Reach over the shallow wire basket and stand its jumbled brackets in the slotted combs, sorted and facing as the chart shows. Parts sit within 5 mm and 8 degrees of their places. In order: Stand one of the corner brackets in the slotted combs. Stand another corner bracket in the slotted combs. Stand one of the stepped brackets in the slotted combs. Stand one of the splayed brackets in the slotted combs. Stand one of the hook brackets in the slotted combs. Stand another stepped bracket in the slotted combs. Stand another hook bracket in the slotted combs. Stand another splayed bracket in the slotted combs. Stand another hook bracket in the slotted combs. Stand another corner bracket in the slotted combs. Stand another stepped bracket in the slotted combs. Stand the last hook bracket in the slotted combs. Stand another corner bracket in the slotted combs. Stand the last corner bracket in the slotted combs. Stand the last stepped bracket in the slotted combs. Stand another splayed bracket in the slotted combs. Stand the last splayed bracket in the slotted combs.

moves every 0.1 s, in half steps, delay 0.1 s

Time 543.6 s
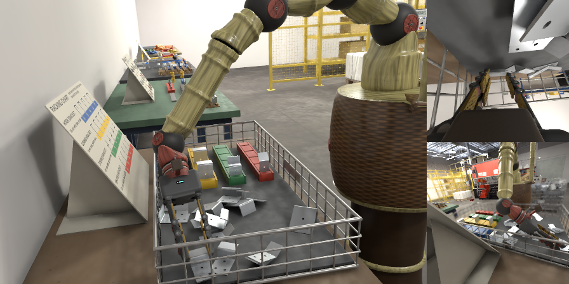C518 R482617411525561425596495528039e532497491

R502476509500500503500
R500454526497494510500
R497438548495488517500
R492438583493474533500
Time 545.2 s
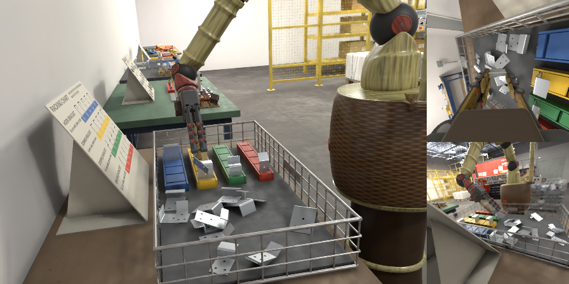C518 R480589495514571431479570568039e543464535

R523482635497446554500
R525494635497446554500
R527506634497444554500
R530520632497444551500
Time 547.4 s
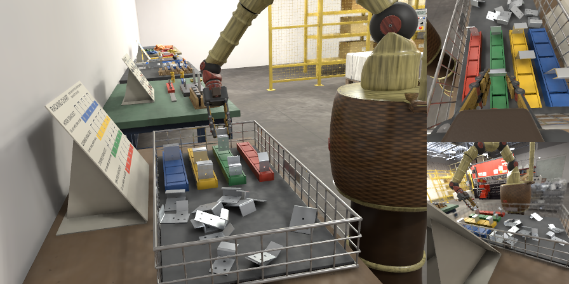C518 R496600568511577437401500483039e555473573

R503502498500498500500
R502510496
R502516496
R502518499
R502522499
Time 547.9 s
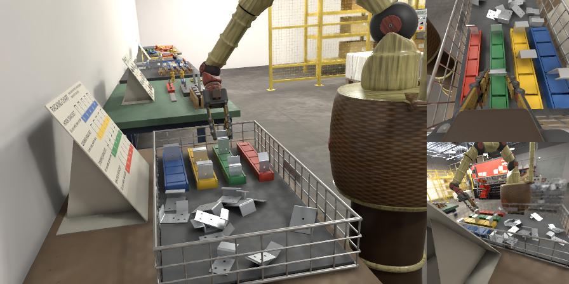C518 R496602568511577437402500482039e554475573

R502524499
R502522499
R502516499
R503508500501500502500
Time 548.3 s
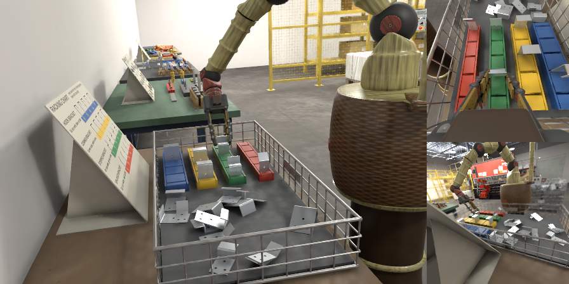C518 R496608568511577437402500482039e552479574

hold
R502496499
R502496499
R502496499500500500511
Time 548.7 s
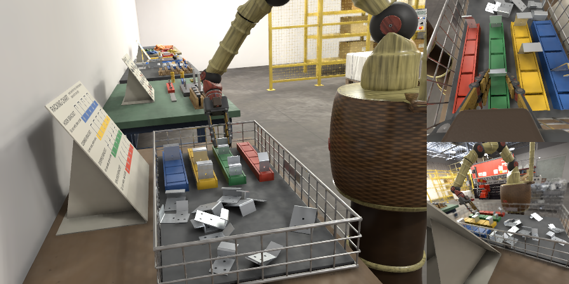C518 R496609568511577438402500483039e552479574

hold
hold
hold
hold
hold
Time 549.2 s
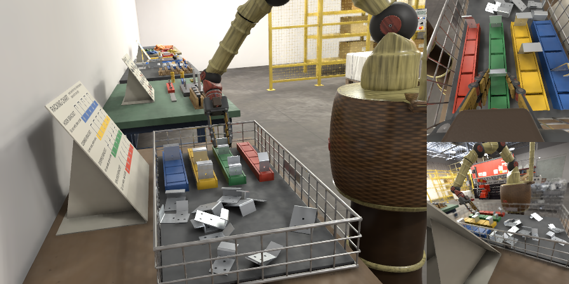C518 R496609568511577438402500483044e552479574

hold
hold
R502488499
R502476499
R502452496
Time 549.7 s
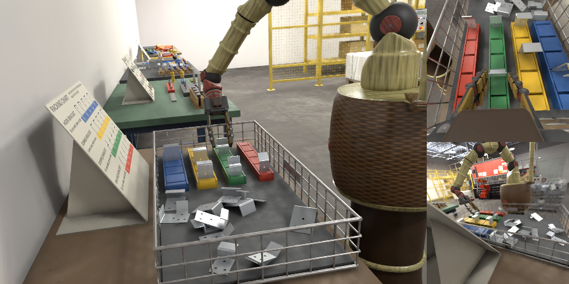C518 R496609568511577437402500483050e552479574

R500434484
R489434447503504500500
R478452408506506501506
R474476380508508501500
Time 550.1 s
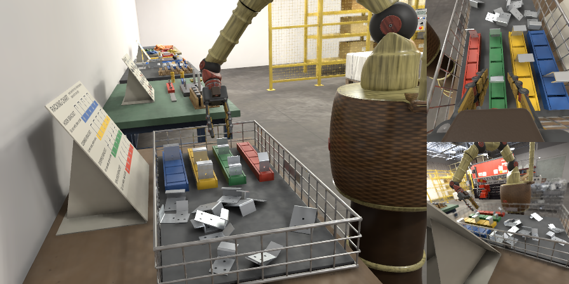C518 R495597563509578438401499484050e555469570

R475496372507510499500
R478504369506510501500
R481504372504510502500
R485502372504512502500
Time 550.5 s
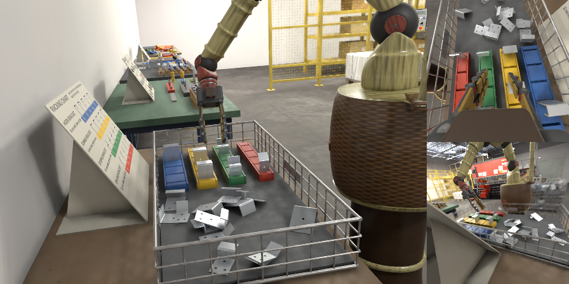C518 R490596537506582442400500490053e555462554

R489504371504514502500
R494504370504514502500
R497504370501512502500
R499506370501512502500
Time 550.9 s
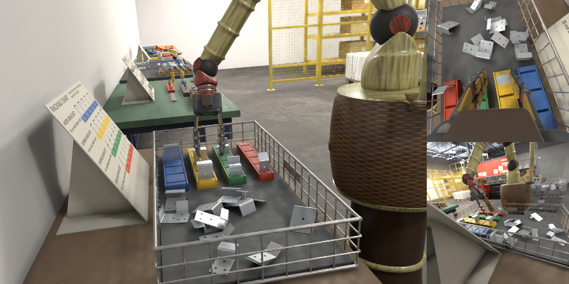C518 R487597509500584446400499499056e556459538

R501506372503514500500
R506508373503514500500
R511508372501514502500
R515508371501516502500
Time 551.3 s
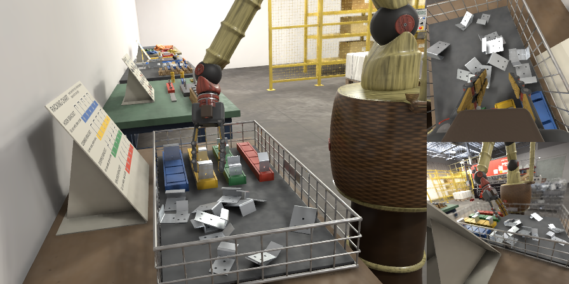C518 R487599481495585448400499508056e557458523

R516508372500516500500
R521508371500514500500
R524510372500514500500
R528510374502516499500
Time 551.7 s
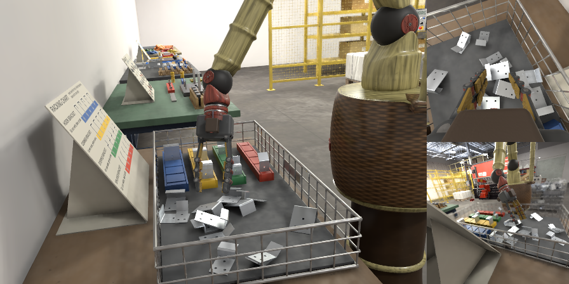C518 R491602453489586450402499519056e560459508

R530510377502516499500
R528506391500514500500
R526504410500512500500
R520502441498510501500
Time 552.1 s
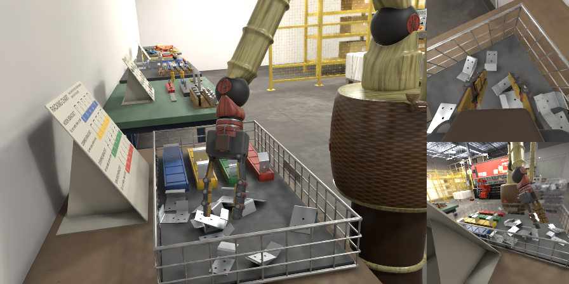C518 R496604427485587454405499530056e564461492

R512500467
hold
Re496510495
R501496502500500500500
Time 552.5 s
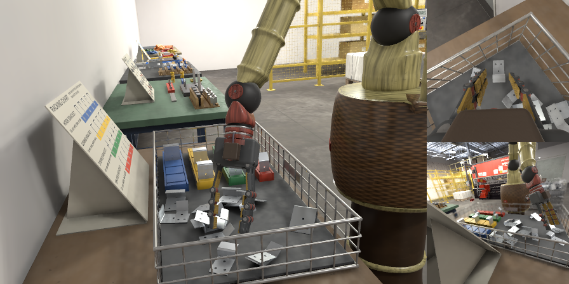C518 R499605419482587454406499534056e566462487

hold
hold
hold
hold
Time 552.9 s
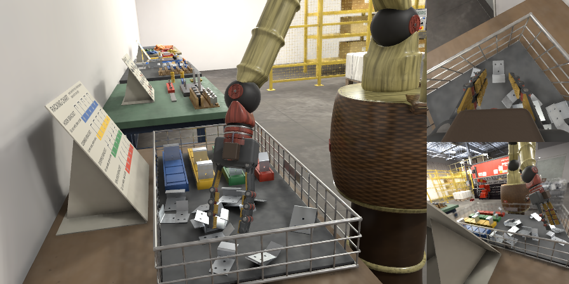C518 R499605418482587454406499534056e566462487

R502496503
R502496506
hold
hold
R503496500
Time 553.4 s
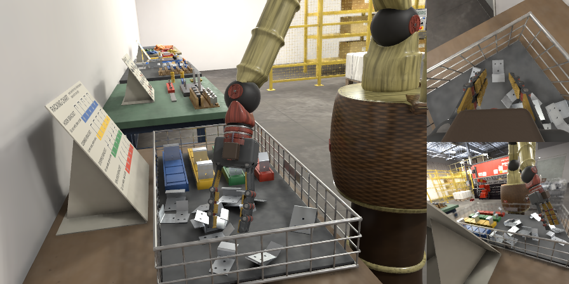C518 R499605419482587454406499534056e566462487

hold
R503502500
R504512502
R502524503
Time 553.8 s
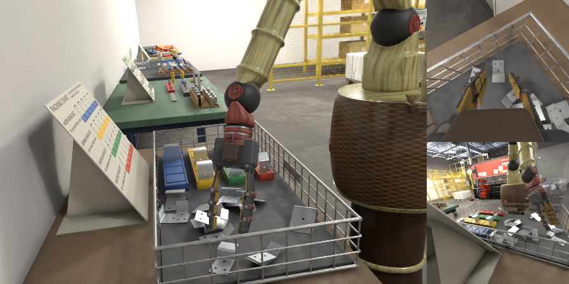C518 R499606419482587454406499534056e566462487

R501532502
R501534502
R503528500
R504520502498502501460
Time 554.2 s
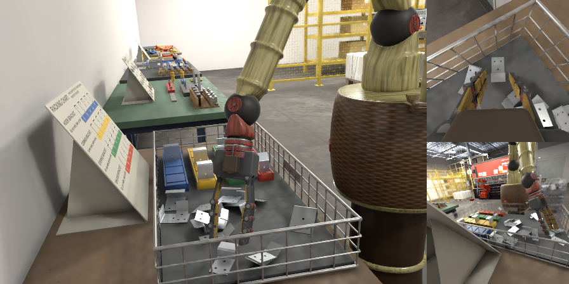C518 R499613419483587454406499534056e564468486

R504512502498502501460
R502506503500500500460
hold
R502498503500500500460
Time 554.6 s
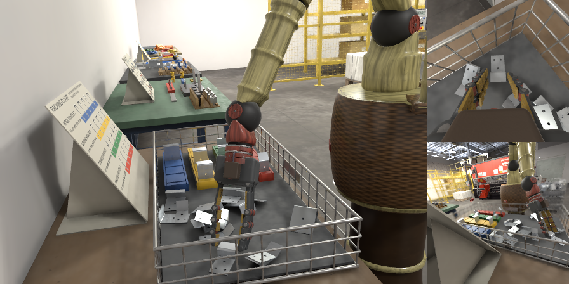C518 R499616419482587454406499535047e564471486

R503496500500500500460
R503496500500500500490
R503496500500500500490
R504496502498500501490
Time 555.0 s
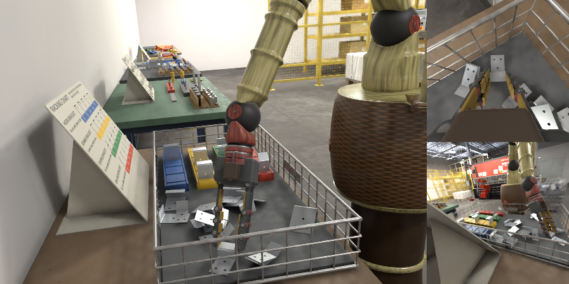C518 R499616419482587454406499535039e564471486

hold
R502496503500500500500
hold
hold
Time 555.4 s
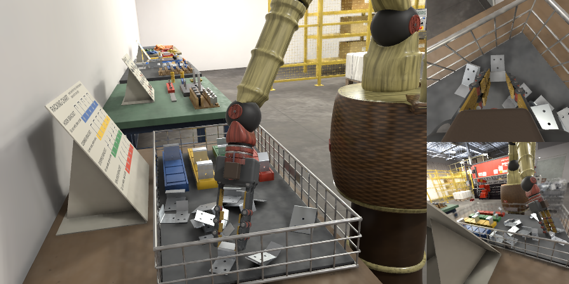C518 R499616419482587454406499535039e564472486

hold
R503488500
R502476503499502498500
R498452514496506495500
R495436532493514488500
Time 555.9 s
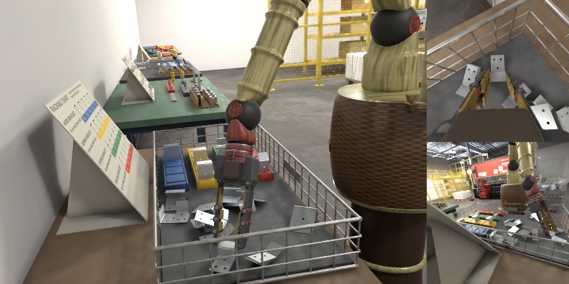C518 R499615419482587454406500535039e564470487

R488438566489532473500
R481450599483546460500
R479460616480554452500
R482464622480556449500
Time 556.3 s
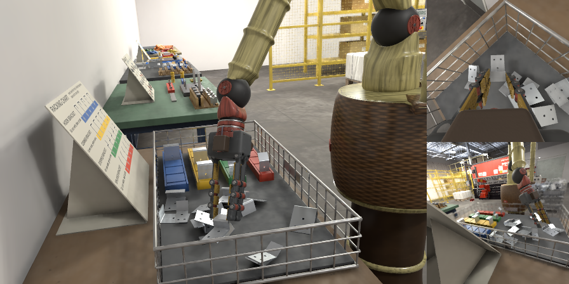C518 R496603432487586450418519554039e562460496

R486466624482554448500
R488464624483554447500
R491464624485554446500
R494464627488552446500
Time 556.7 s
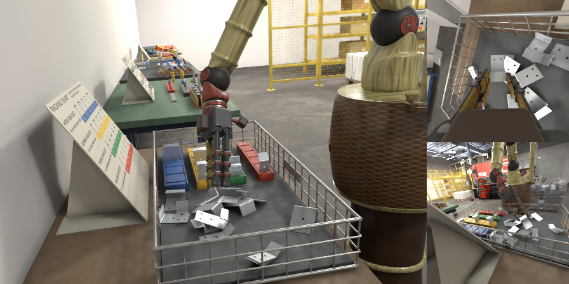C518 R492596457497581442458552575039e555454512

R499466631487552444500
R502464631488550443500
R506466630488548443500
R507466632490548442500
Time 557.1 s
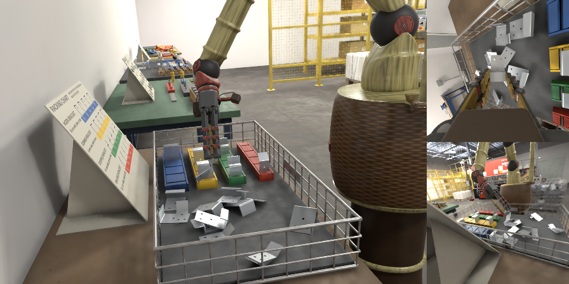C518 R491589484504575434512565575039e551452530

R512472631488546440500
R515478631490546439500
R519496633489544437500
R522512631490542439500
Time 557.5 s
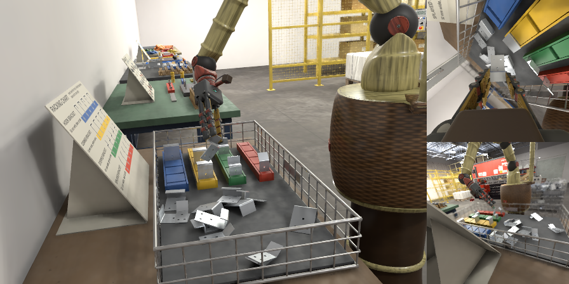C518 R492583512510566426562555557039e548454549

R525534625490538439500
R525548618491536441500
R525552603492532448500
R523544584495526458500
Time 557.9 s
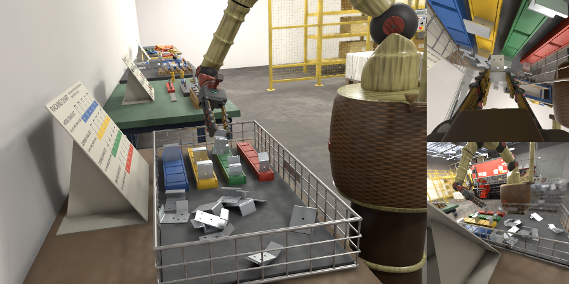C518 R496590538514555418592523531039e545467569

R519528556498516471500
R511514530498508484500
R506506511499504493500
hold
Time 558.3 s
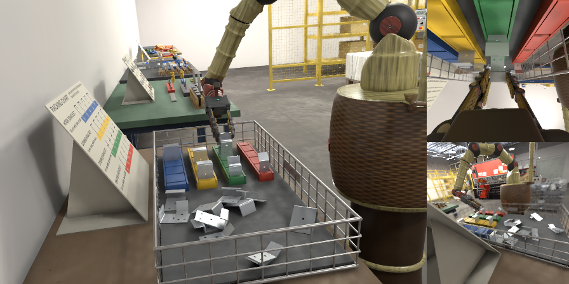C518 R499597552514549414598502518039e544478580

hold
hold
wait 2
R502498496
R501498494
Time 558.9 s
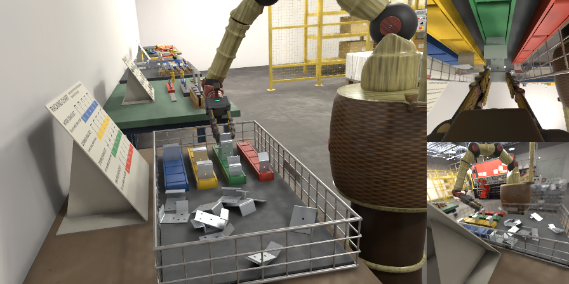C518 R499597552514549414599501517039e544478580

hold
R502496499
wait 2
R502502499
R503508500497498500500
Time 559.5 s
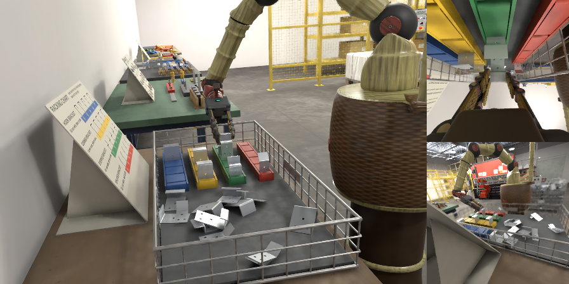C518 R499597551514549414599501517039e544478580

R503514500
R500518500
R500522500
R502524499
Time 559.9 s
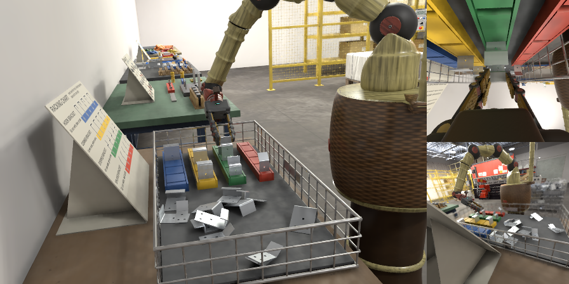C518 R499601552515548414598501518039e543482581

R503522498
R502516499
R502506499
hold
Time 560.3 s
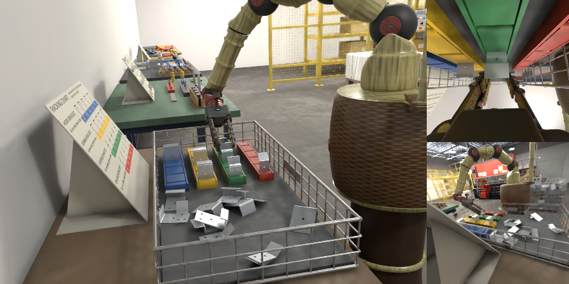C518 R499606552515548414598501518039e542486581

hold
hold
R502498499500500500511
hold
hold
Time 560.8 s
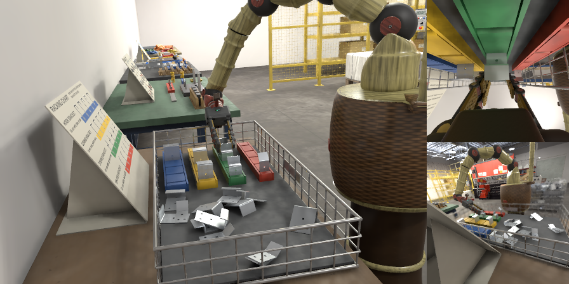C518 R499606552515548414598501518039e542487581

hold
hold
hold
hold
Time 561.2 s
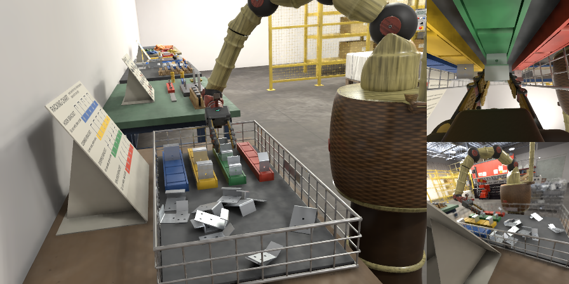C518 R499606552515548414598501518049e542487581

hold
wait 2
R502488499
R502476499
R502452493502500499500
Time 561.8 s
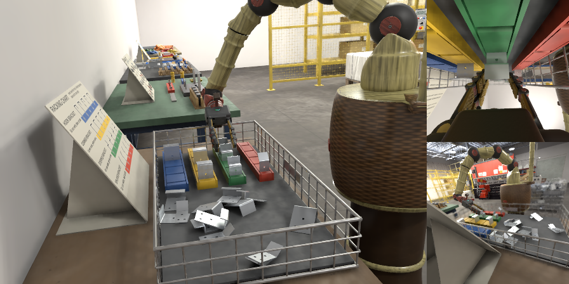C518 R499605552515548414598501518050e542486581

R506434482505496493460
R517438444517486479460
R526452403528478465460
R533466377537474460500
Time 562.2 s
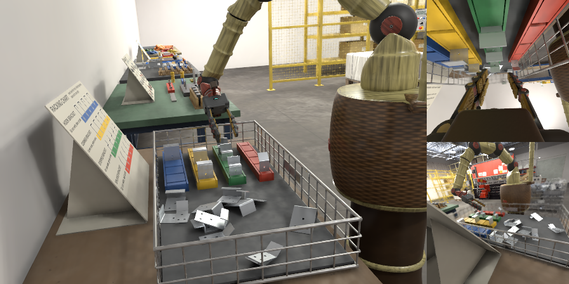C518 R502594544525553419597489523050e542475575

R538474373544474462500
R543482377551476467460
R544490378553478473460
R545502380555478482465
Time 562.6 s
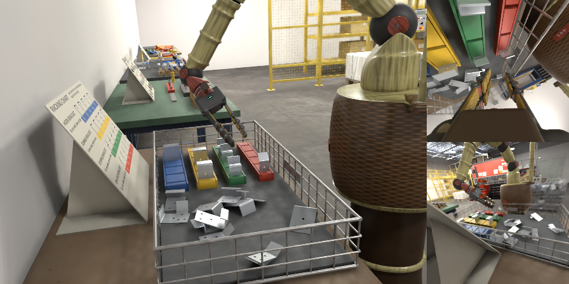C518 R509590518553566447585456529031e539462548

R545516383555480489500
R545522386554482498500
R547524386552484505500
R546522387550486514500
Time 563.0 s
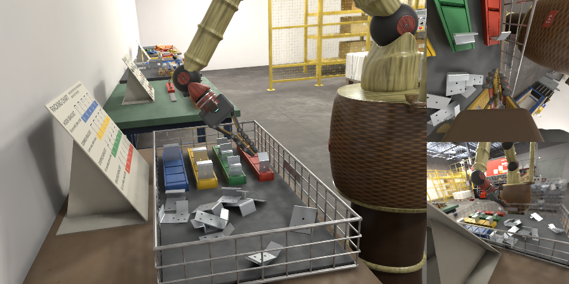C518 R519594492562577485578441519000e540457518

R546524387547486521500
R546524387542488528500
R547524386538488531500
R547524386530490535500
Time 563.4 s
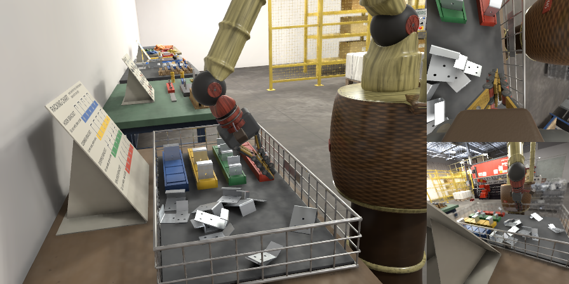C518 R528600468548586519586450508000e549456489

R547524389523490538500
R543520402516492536500
R538514419509494531500
R525508447503496520500
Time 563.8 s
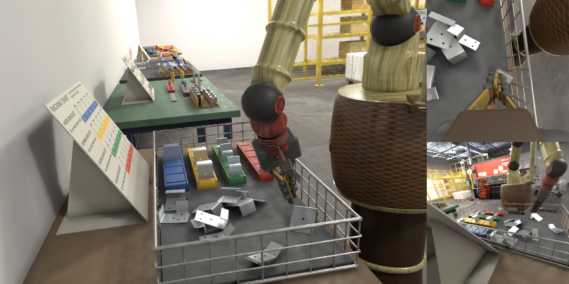C518 R538605445523590536596472508000e565457467

R515502473499498511500
R507500492498500504500
hold
hold
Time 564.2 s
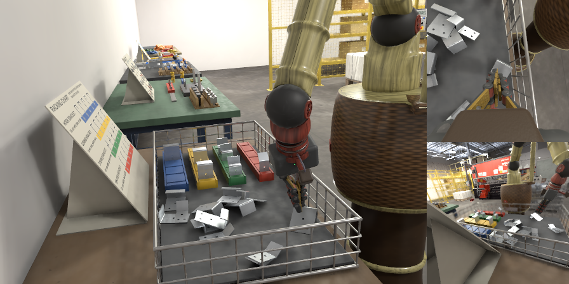C518 R541606439515591537597480510000e571458461

hold
R503496500
hold
R502496503
hold
R502496503
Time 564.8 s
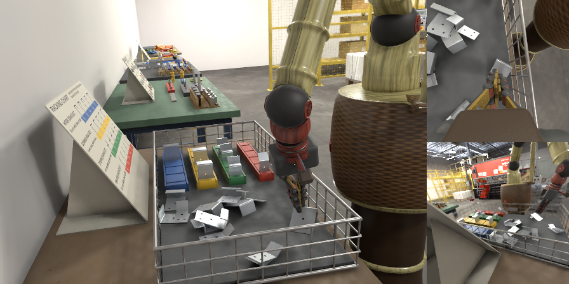C518 R541606439515592537597480510000e571458461

hold
hold
R504508502
R507520502
R508530504
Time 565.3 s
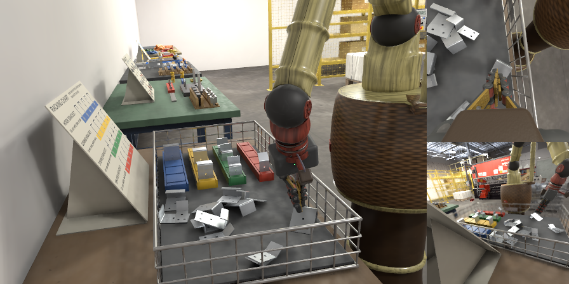C518 R541607439515592537597480510000e570458461

R508534501
R508532501
R508528501
R507518502
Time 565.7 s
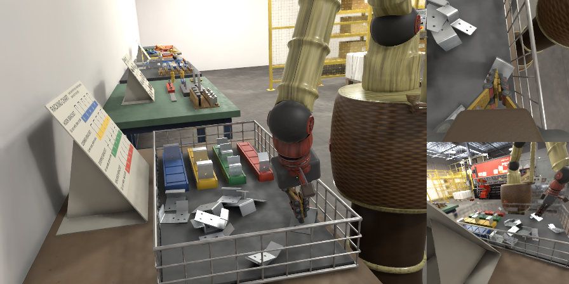C518 R542614439516591538597479510000e569463459

R505510503
R497504505
R489502509498498501500
R480502513498492501500
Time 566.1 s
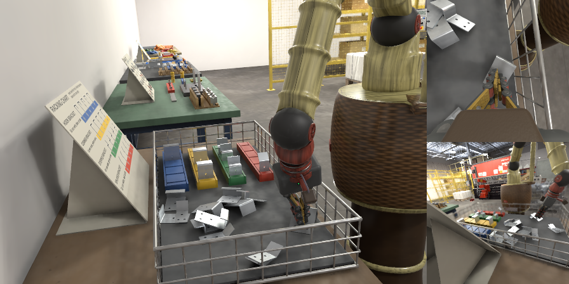C518 R542617439515592537597480510000e568465458

R472502517500486500500
R469502519500480500500
R471500518500474500500
R478500517500466503500
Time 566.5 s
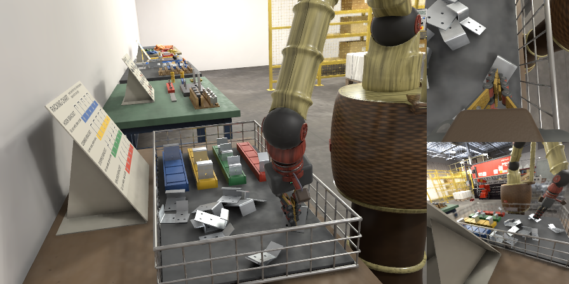C518 R537617442512592538596479519000e567466459

R486500514500460503500
R493500511501456502500
R499500508500456500500
R502500506500464500500
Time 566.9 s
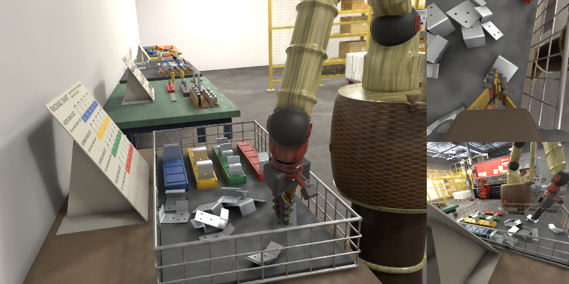C518 R533617444501592540588480544000e568464459

R503500508500476500500
R503500508502488499500
hold
hold
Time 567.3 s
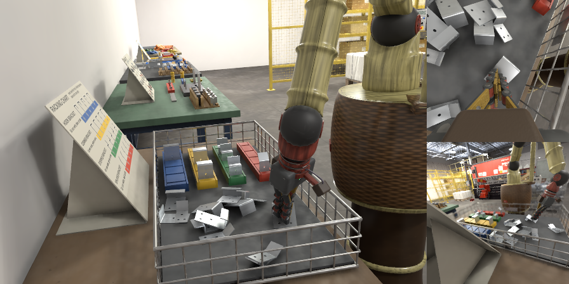C518 R533617445494592539578480559000e571463459

R502494503
R504482505498500501500
R509456505495504497500
R516436508490510490540
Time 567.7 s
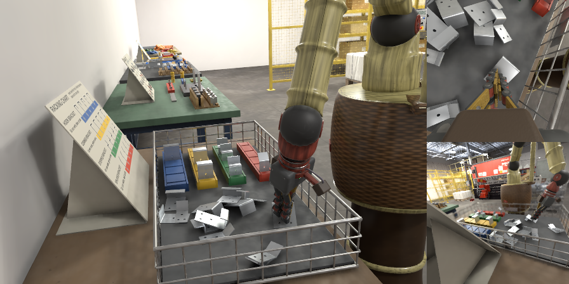C518 R533616445494592539578480560000e571462460

R526430513478522479540
R534436517465532472540
R527444515457538475540
R519456511456538484540
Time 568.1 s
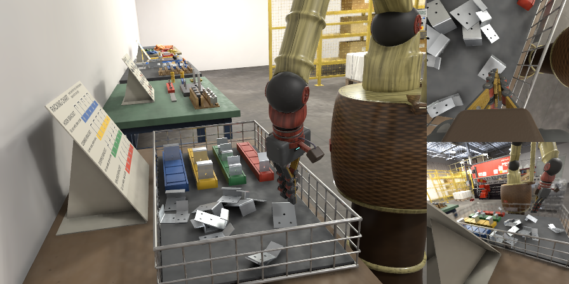C518 R538604447511596525583478552000e571448472

R509474511460540491540
R500492513463542499540
R492510519468544508540
R485522527474546513540
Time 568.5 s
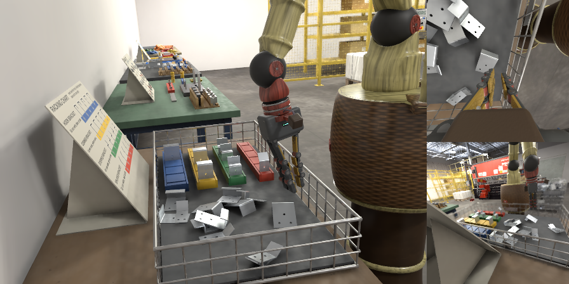C518 R540598450519598491594484532021e570440487

R482526535482544516540
R481524541488540517533
R486518534494530512500
R493510523499520508500
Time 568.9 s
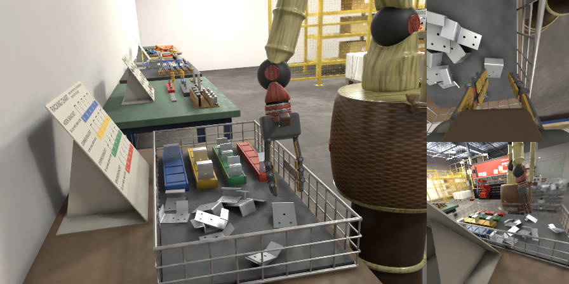C518 R536604457504596474600497503057e572442497

R496504511
hold
hold
hold
